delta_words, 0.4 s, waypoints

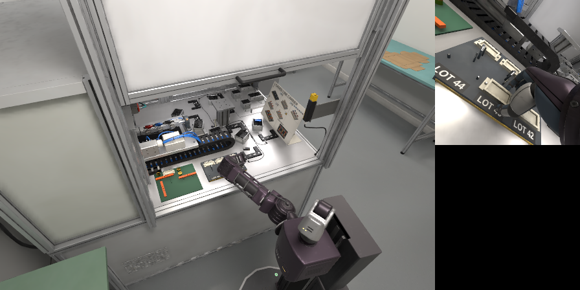R 67 1221 1052, -7 100 -3, -38 0 93, 23, tips 13 15 104, 12 63 105, 5 37 55, -8 35 48, -18 34 45. Base. Camera 1252, 0 69 72, 100 0 0

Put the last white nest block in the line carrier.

R left 11 up 66 near 18 tipaway 2 ccw 3 tipleft 2 open 1t500500500i500500500m500500506r500499505l501499505 B500500500
